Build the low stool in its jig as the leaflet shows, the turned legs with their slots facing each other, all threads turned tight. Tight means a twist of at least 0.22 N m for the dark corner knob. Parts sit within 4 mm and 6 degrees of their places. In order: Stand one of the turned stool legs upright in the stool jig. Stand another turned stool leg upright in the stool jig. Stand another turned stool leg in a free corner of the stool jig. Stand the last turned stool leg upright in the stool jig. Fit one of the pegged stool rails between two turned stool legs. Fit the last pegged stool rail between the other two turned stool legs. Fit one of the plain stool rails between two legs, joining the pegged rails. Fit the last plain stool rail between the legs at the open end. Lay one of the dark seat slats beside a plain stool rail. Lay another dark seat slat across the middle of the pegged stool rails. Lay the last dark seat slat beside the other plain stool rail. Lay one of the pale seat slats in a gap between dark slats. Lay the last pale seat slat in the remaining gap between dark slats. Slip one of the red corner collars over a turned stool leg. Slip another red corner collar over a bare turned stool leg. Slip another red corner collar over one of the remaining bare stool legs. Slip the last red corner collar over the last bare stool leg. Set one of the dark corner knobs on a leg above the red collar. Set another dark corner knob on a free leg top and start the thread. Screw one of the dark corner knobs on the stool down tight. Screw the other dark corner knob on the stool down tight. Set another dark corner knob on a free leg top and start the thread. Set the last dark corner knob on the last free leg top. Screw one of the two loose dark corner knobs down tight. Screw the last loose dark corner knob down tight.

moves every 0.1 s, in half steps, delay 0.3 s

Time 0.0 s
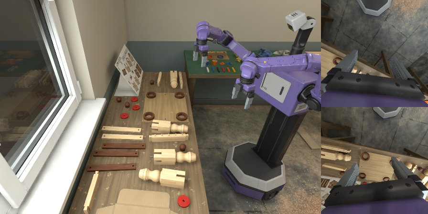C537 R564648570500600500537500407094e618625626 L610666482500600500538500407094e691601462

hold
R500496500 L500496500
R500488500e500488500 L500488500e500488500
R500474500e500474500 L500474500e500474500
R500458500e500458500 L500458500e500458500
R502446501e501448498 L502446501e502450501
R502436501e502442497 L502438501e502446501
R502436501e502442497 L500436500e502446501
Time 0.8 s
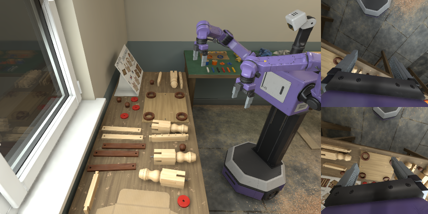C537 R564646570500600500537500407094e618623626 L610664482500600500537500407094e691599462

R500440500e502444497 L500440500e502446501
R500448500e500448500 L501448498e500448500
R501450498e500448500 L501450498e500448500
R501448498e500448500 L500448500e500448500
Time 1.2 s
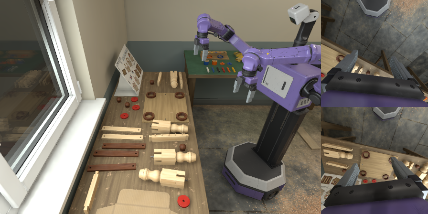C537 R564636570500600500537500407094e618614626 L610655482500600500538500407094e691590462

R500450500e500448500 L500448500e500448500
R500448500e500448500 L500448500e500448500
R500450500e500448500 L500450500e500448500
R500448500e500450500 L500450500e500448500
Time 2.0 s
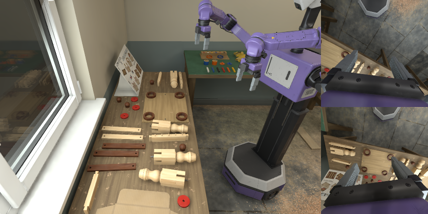C537 R564619570500600500537500407094e618596626 L610637482500600500538500407094e691573463

R501452498e499452502 L500452500e499448497
R501464498e497458505 L501462498e499452497
R500478500e497474505 Le499468497
L500490500
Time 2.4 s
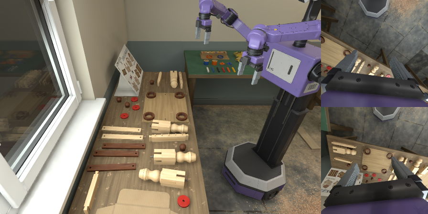C537 R564610570500600500537500407094e618587626 L610628482500600500538500407094e691564463

hold
hold
hold
hold
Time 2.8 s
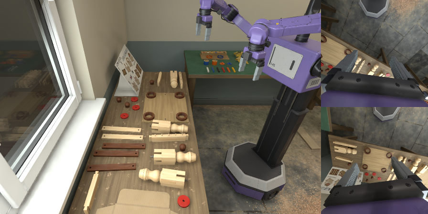C537 R564605570500600500537500407094e618582626 L610624482500600500538500407094e691558462

B501500499
B506500497
L500500500 B515500492
B525500486
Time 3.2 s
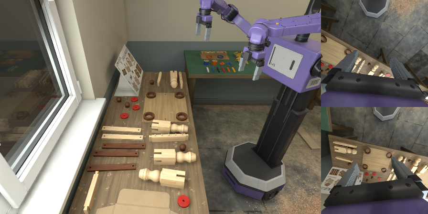C537 R564605570500600500537500407094e618582626 L610623482500600500537500407094e691558462

B534499481
B542499476
L493502500 B550499473
B556499470
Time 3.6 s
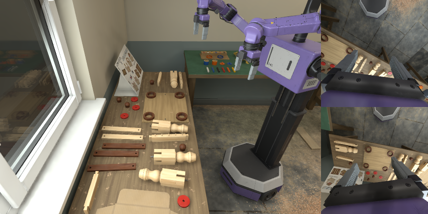C537 R559604572499600500535500406094e614582626 L602623482499600500535500406094e683558461

R499500502 B561498466
B565498463
B567498463
B568497463
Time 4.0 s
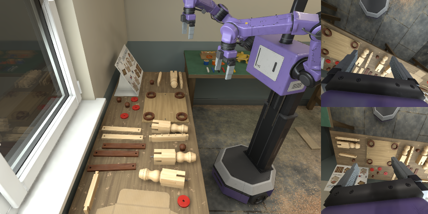C537 R540605577500600500527500404094e601582627 L575623484500600500527500404094e657558456

L499500502 B569497462
B567498464
B564498466
B560498467
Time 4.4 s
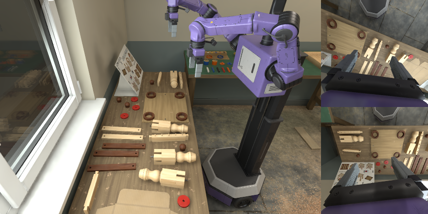C537 R516605588500600500515500401094e583582630 L540623492500600500515500401094e619558454

B554498470
B547499475
B540499479
B531499483
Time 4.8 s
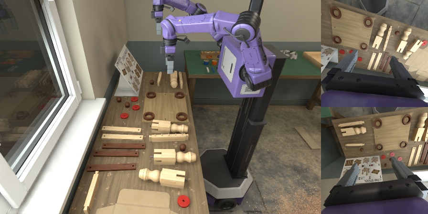C537 R495605599500600500505500400094e566582634 L509624501500600500505500400094e583558455

R505496496 L507498497 B522499488
B513499494
hold
hold
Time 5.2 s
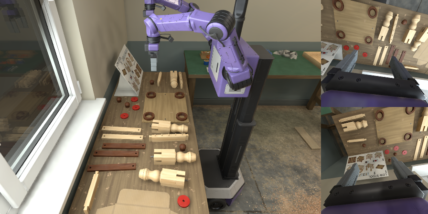C537 R483605607500600500498500400094e556582638 L491624508500600500499500400094e560558458

hold
hold
L497500501
hold
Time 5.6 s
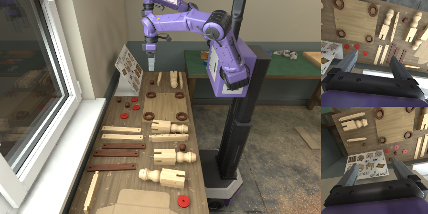C537 R482605607500600500498500400094e553582638 L489623509500600500498500400094e556558459

hold
hold
hold
hold
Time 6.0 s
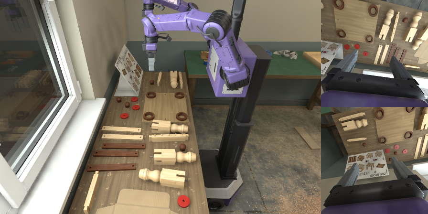C537 R482605608500600500498500400094e554582638 L489623509500600500498500400094e556558459

hold
hold
R508516507497494501500 B500500500
R518536513495488501500
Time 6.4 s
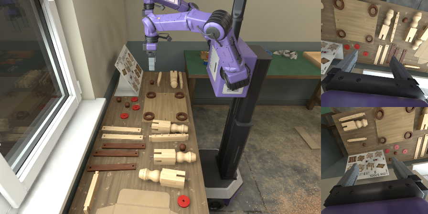C537 R482605607500600500498500400094e554582638 L490623509500600500498500400094e556558459

R531564526492480502500
R541586537488474504500
R547602542485470505500
R550608544484466504500
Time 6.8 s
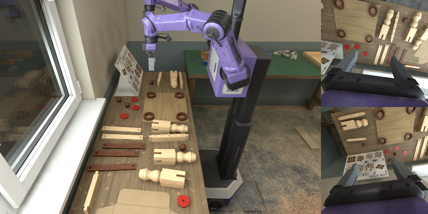C537 R484608609499600498502498400094e555583641 L489623509500600500498500400094e556558459

R553610544484464504500
R555610545482462506496
R555610545481458507500
R554610547481454507490
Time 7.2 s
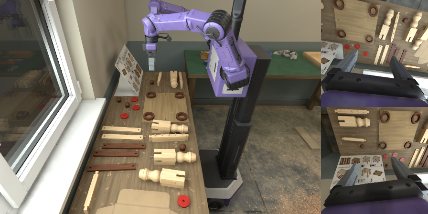C537 R491625616498599490520490402094e563596653 L489623509500600500498500400094e556558459

R552606545480448509500
R549600543480444514491
R540584538478442517500
R535570535479440520494
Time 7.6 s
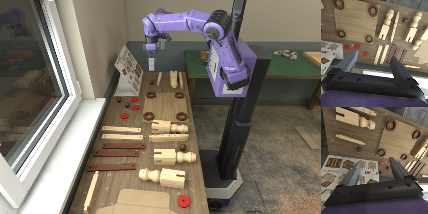C537 R500644624498598479544482412084e577610662 L489623509500600500498500400094e556558459

R535570542479440523500
R539578552481442524497
R546588563483448525500
R547594568484454523500
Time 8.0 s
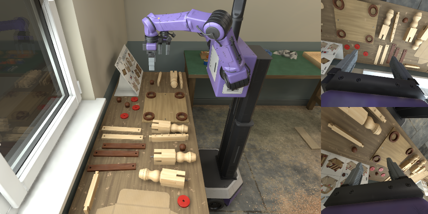C537 R507658631498594465573478435069e589620664 L489623509500600500498500400094e556558459

R551598571485458521500
R551598571488462521500
R551598571489464519500
R550596572489468519500
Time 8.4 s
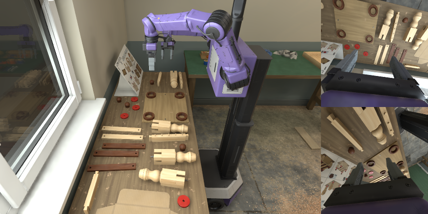C537 R514673641497589455591484463066e599626664 L489623509500600500498500400094e556558459

R549596569490470517500
R547590566490472517500
R540574554492476514500
R529554541495482511500
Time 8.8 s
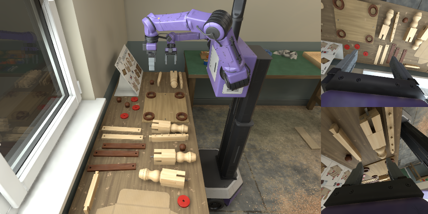C537 R523690653498585447598492483066e604629663 L489623509500600500498500400094e556558459

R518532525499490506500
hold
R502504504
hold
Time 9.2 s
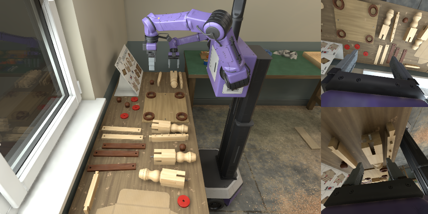C537 R529702662499582443600499497066e603630663 L489623509500600500498500400094e556558459

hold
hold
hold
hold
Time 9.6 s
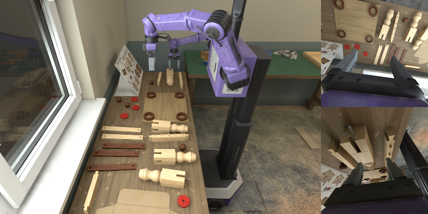C537 R529703663499582443600500498066e603630664 L489623509500600500498500400094e556558459

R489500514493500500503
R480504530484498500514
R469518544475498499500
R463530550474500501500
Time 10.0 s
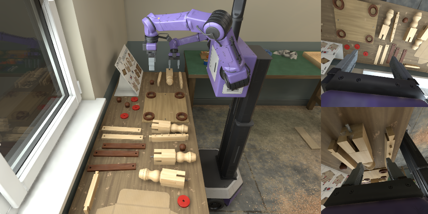C537 R529703663499582443600500498068e603630664 L489623509500600500498500400094e556558459

R465546530484500504500
R476558502
R490564473
R506576459
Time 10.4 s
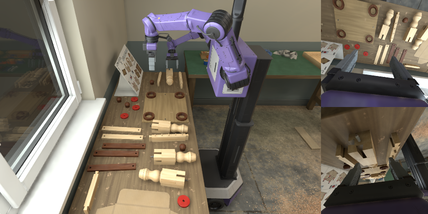C537 R525707670500573432600498499080e585623664 L489623509500600500498500400094e556558459

R513588452
R497564466
R498532480
R501510487
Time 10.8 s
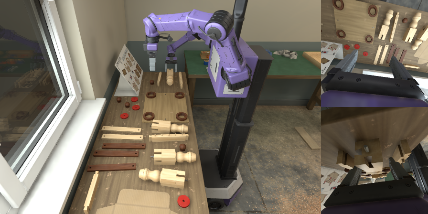C537 R523716666497572431600503499080e574624662 L490623508499600500498500400094e556558459

hold
R501498498500500500462
hold
hold
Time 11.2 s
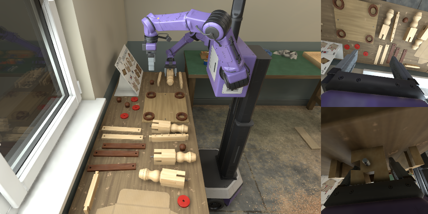C537 R522722663499572430600501499080e571627661 L489623509500600500498500400094e556558459

hold
R502504501500500500500
hold
hold
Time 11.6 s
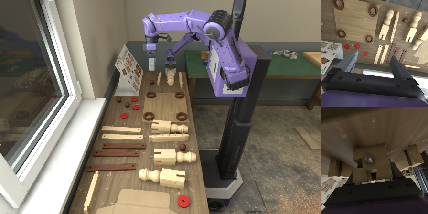C537 R522722663499572430600500499062e571627661 L490623509500600500498500400094e556558459

hold
R501482503
R500458500
R496420495501498503500
R491394483502494508500
R482384461508486521500
R468392441515478533500e614530508
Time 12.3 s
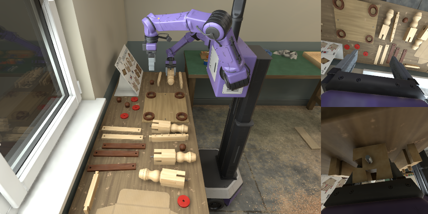C537 R522720663499572431600500499062e573625661 L489623509500600500498500400094e556558459

R454410425521472543500e593536498
R446426419524470549500
R441434413526468553500
R438438409531466554500
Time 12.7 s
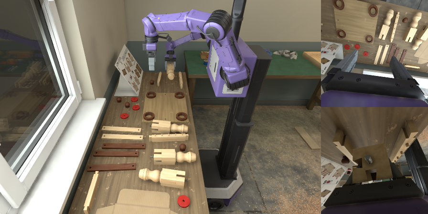C537 R520703658497576435599510506062e592625664 L490623509500600500498500400094e556558459

R435438407534466551500
R433438406535466550500
R430438406538468549500
R429438405539470547500
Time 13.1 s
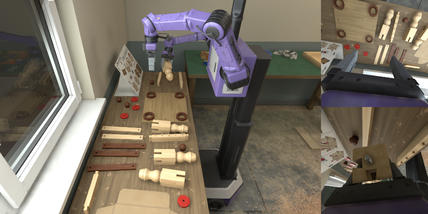C537 R510692644485583446589535528062e601630664 L489623509500600500498500400094e556557459

R428440407542470546500
R430442406544470543500
R435444407547468542500
R439448407548468541500
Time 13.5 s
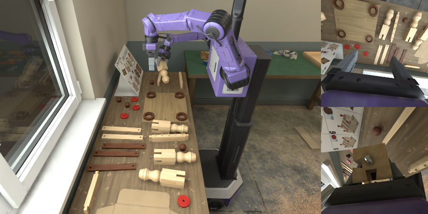C537 R499682628469587461570549553062e599629664 L489623509500600500498500400094e556557459

R448456408549468539500
R456462410548466536500
R466472414550466533500
R474478416552466529500e413450473
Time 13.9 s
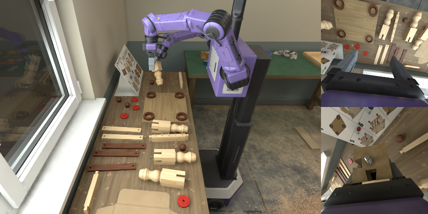C537 R488673613452585478546545577062e588621664 L489623509500600500498500400094e556557459

R479486419553466528500e411450465
R484492422550468526500
R488502439540474519500
R493510458527482514500
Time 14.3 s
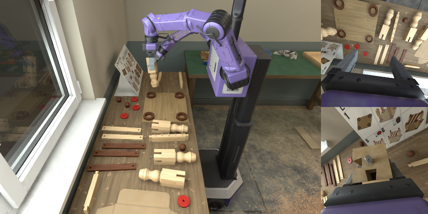C537 R481668598439578492522526594062e574611661 L489623509500600500498500400094e556557459

R497512477515490507500
R500508488
hold
R501498498502500501500
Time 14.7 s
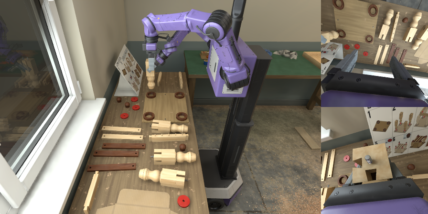C537 R479668587429571500504503600062e561604655 L489623509500600500498500400094e556557459

hold
hold
hold
R500498500
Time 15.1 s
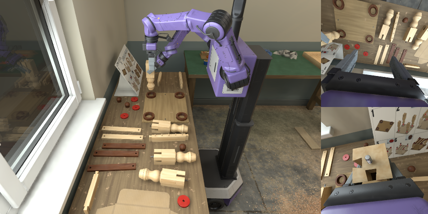C537 R479669586429570501502501600062e559604653 L489623509500600500498500400094e556557459

hold
hold
R501516498
R501536498
R501554498500498500500
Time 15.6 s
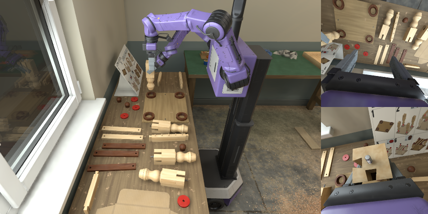C537 R478669586428570501502500600062e559604653 L489623509500600500498500400094e556557459

R501560498
R501556498
R501546498
R501536498
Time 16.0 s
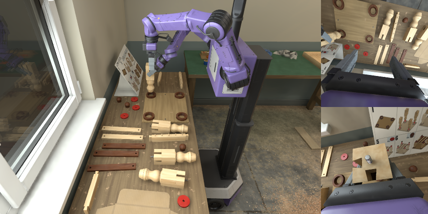C537 R478675586428570501502500600062e557605653 L489623509500600500498500400094e556557459

R503530499
R503520499
hold
hold
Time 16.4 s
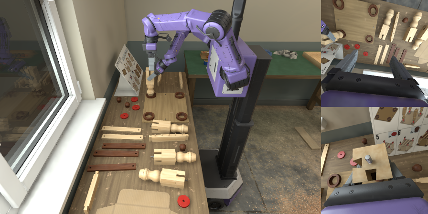C537 R478683585428570501501500600062e554608651 L489623509500600500498500400094e556557459

hold
hold
R500500500500500500500
hold
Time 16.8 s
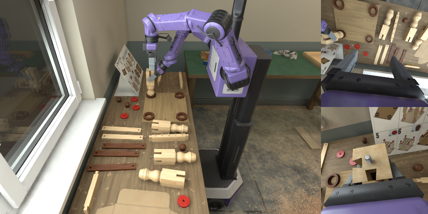C537 R478685585428569501501500600062e553609651 L490623509500600500498500400094e556557459

hold
hold
R500498500
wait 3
R500500500500500500522
R500502500
R500504500
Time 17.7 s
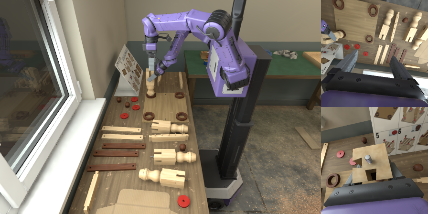C537 R478685585428570501501500600062e553609651 L489623509500600500498500400094e556557459

hold
hold
L500498500
R502496501 L501502498
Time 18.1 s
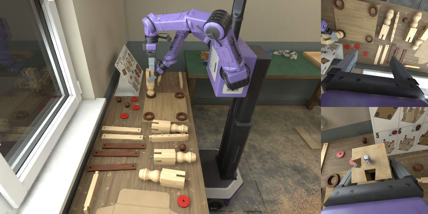C537 R478685585428570501501500600084e553609651 L489623509500600500498500400094e556557459

R503480499 L500520496499500495500
R502456501 L501542491498502487500
R500424500 L502574485498504480500
R497400501501500498500 L502596480497504475500
R494386506500502488500 L505614477495504469500
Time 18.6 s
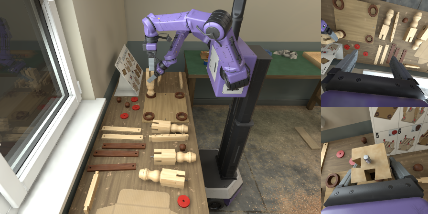C537 R478684585428570501501500600084e553609651 L489624509500600500498500400094e556558459

R490388513498502476500 L504622474495506466495e429556506
R482402522498502461500 L504624474496506465500e425566504
R480420525497502451500 L501624475497506466496e426574507
R480438521496502453500 L501624475497504466500e430580511
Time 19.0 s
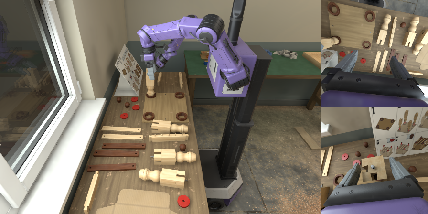C537 R478670586429571501501500600084e558603653 L490638506514599498496499400094e548563460

R485454514495502462500 L502626473496504467497e432586515
R493474508 L504624474496506467500
R498486503499500490500 L506622475497506466500
L506622475497506466500
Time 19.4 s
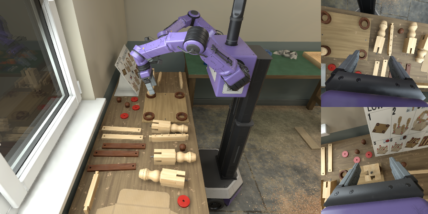C537 R475655590448585501503500600084e559596651 L490659502534594496492498400085e535575461

L503622476497504466500
L501618475498504468500
L502610478499504471500
L502588480498504476500
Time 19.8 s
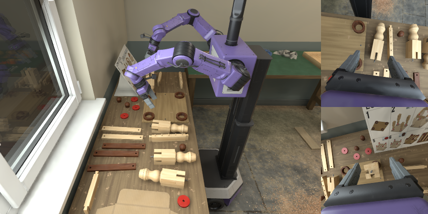C537 R474652591457590500503501600084e558593649 L491680497553585493489499401082e525592465

L502564485499502483500
L502536492
hold
hold
